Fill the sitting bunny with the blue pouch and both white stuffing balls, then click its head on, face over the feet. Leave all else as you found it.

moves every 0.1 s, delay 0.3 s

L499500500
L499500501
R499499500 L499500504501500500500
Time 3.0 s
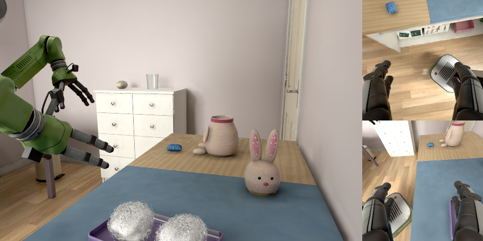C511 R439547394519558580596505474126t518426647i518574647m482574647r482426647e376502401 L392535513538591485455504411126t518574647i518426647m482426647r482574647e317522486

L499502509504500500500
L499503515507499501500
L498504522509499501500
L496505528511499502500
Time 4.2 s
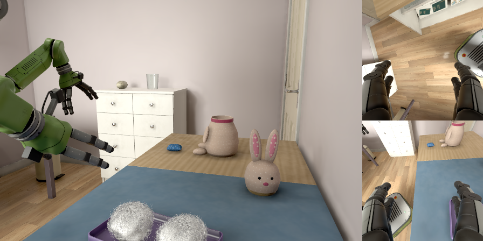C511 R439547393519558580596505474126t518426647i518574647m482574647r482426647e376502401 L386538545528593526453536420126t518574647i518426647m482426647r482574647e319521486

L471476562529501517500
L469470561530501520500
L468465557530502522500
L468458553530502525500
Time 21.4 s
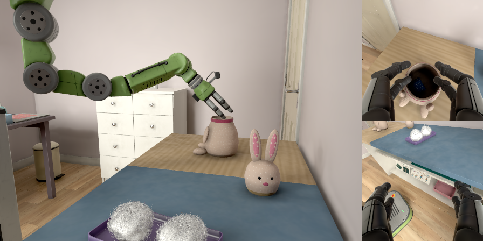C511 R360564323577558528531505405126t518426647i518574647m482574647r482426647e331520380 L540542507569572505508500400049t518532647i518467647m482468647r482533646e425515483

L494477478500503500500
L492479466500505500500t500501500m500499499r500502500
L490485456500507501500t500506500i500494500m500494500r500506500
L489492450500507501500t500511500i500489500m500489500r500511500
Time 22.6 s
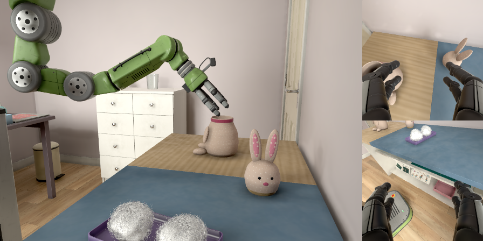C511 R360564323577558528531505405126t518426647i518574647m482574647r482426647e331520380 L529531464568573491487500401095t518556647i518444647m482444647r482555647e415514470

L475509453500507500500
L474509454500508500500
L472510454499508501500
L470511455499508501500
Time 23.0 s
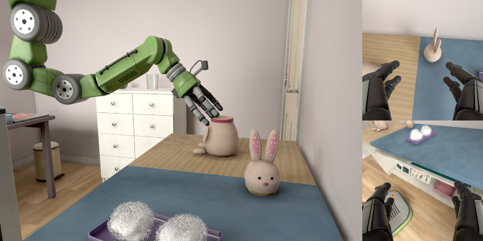C511 R360565323577558528531505405126t518426647i518574647m482574647r482426647e331520380 L520534442565574484476500403095t518556647i518444647m482444647r482556647e409516466

L469512457500508501500
L469513458500508501500
L468514459500508501500
L466515460500508501500
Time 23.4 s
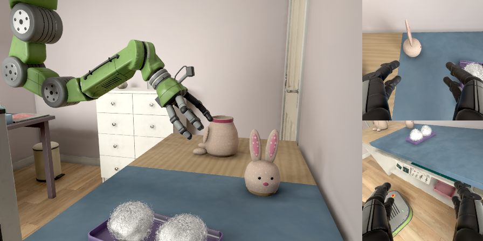C511 R360565323577558528531505405126t518426647i518574647m482574647r482426647e331520380 L508539421563574477465500406095t518556647i518444647m482444647r482556647e402518464

L465516461499507501500
L465516462499507501500
L465519464500508501500
L466520465500508501500
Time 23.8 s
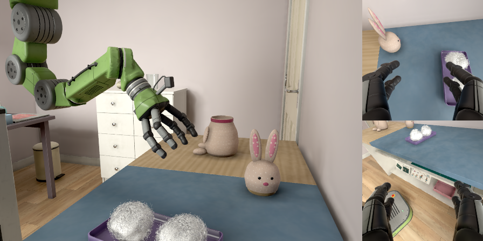C511 R360565323577558528531505405126t518426647i518574647m482574647r482426647e331520380 L494545403559575471455501411095t518556647i518444647m482444647r482556647e396520463

L469522467500508501500
L474522471500507501500
L482518479499505500500
L489513487499503500500
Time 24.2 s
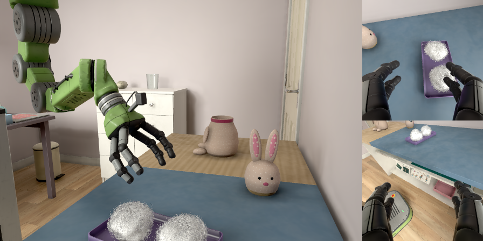C511 R360565323577558528531505405126t518426647i518574647m482574647r482426647e331520380 L479553386555576465446501416095t518556647i518444647m482444647r482556647e392522462

L495506494
hold
L499499501500501500500
hold
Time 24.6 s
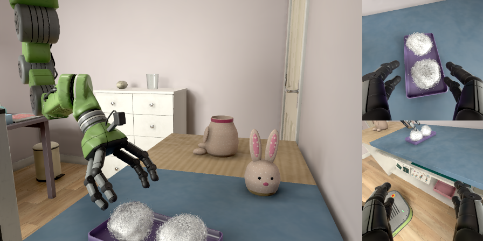C511 R360565323577558528531505405126t518426647i518574647m482574647r482426647e331520380 L471561376552576461440501420095t518556647i518444647m482444647r482556647e392524461

hold
hold
hold
L500500502
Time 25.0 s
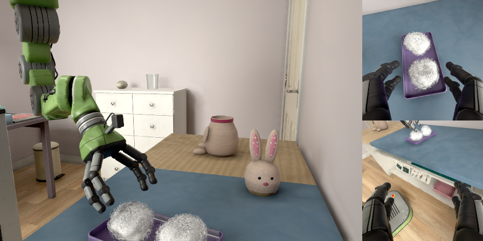C511 R360565323577558528531505405126t518426647i518574647m482574647r482426647e331520380 L471562375552576460439500421095t518556647i518444647m482444647r482556647e392524461

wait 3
L500503500
L501507498t500496500i500502500m500503500r500498500
L502514495t500494500i500504500m500505500r500496500
L503520494t500492500i500506500m500507500r500493500
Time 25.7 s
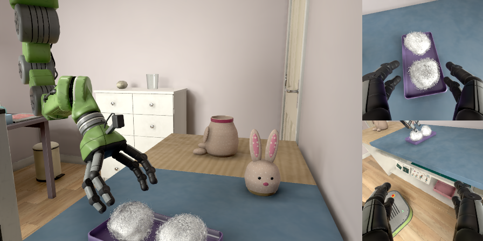C511 R360565323577558528531505405126t518426647i518574647m482574647r482426647e331520380 L471562376552576460439500421095t518556647i518444647m482444647r482556647e392524461

L504522494t500491500i500511500m500511500r500489500
L504520496499500500500t500493500i500511500m500512500r500489500
L503514498t500495500i500511500m500512500r500488500
L501508499t500496500i500512500m500512500r500488500
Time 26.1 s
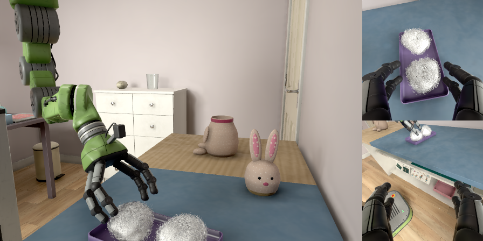C511 R360565323577558528531505405126t518426647i518574647m482574647r482426647e331520380 L472568374552576461439500421086t518550647i518448647m482448647r482552647e393526459

Lt500495500i500512500m500512500r500488500
Lt500493500i500512500m500512500r500488500
L500499501t500489500i500512500m500512500r500488500
Lt500488500i500513500m500512500r500487500
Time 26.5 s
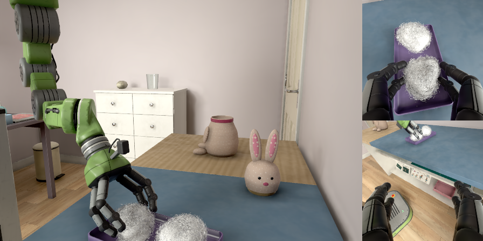C511 R360565323577558528531505405126t518426647i518574647m482574647r482426647e331520380 L473575372552576460439500421064t518542647i518461647m482462647r482538647e394527458

Lt500488500i500513500m500513500r500487500
Lt500487500i500506500m500506500r500493500
Lt500487499i500507499m500507499r500493499
Lt500492497i500514495m500514495r500485495
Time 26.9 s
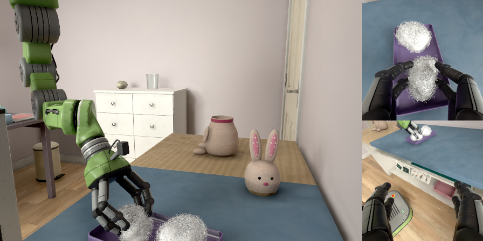C511 R360565323577558528531505405126t518426647i518574647m482574647r482426647e331520380 L473575372552576460439500421039t518530647i518475647m482475647r482525647e394528458

Lt500483492i500532485m500532485r500468485
L499498501t500475486i500541474m500542474r500458474
L499497501i500531480m500535478r500465477
L500491502t500480490i500526484m500530482r500469481
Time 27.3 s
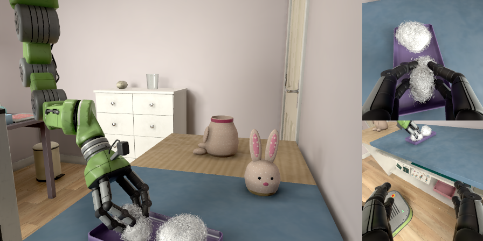C511 R360565323577558528531505405126t518426647i518574647m482574647r482426647e331520380 L473575372552576460439500421014t518516646i518486646m482484646r482516647e394528458

L501484503500499500500t500483492i500523487m500527485r500473485
L502474506500496500500t500485493i500521489m500524487r500475487
L503465510500494500500t500486494i500519490m500522488r500477488
L507457515500492500500t500488495i500516492m500520490r500479490
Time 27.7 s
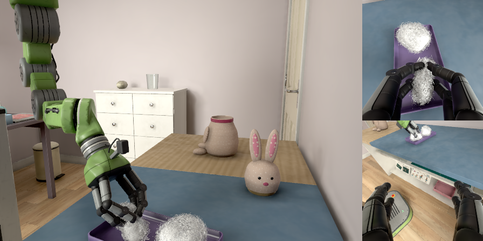C511 R360565323577558528531505405126t518426647i518574647m482574647r482426647e331520380 L473573372552576460439500421000t518512644i518496642m482493644r482508644e394527458

L510454521501490501500t500490496i500513494m500517492r500482492
L513454527501489501500t500492497i500510495m500514494r500485493
L515458532500488500500t500494498i500508497m500512495r500488495
L517461536500488500500t500496498i500505498m500509496r500490496
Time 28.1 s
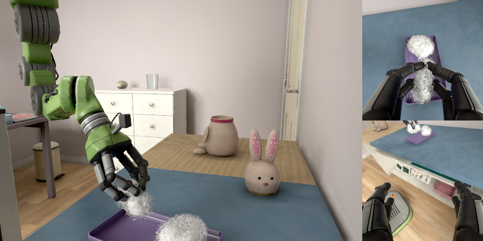C511 R360565323577558528531505405126t518426647i518574647m482574647r482426647e331520380 L475559376555576464445500416000t518513645i518496643m482492644r482508645e394523458

L518465540501488500500t500497500i500503500m500507498r500493498
L520469543501488500500t500499500i500501500m500504499r500495499
L521474545501488500500i500500501m500504499r500496498
L522477546500488500500m500504499r500495498
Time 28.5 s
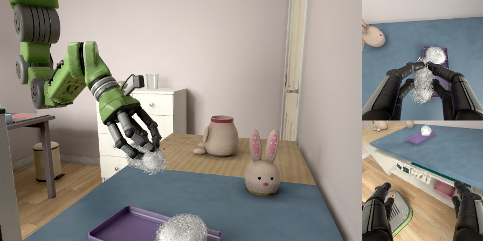C511 R360565323577558528531505405126t518426647i518574647m482574647r482426647e331520380 L482541389559576473460499408001t518513645i518496644m482492645r482509645e395518459

L523480547500488500500t500501501i500499501r500495499
L523483548501488500500i500499500m500504499r500495499
L523486548501488500500
L523489549501488500500
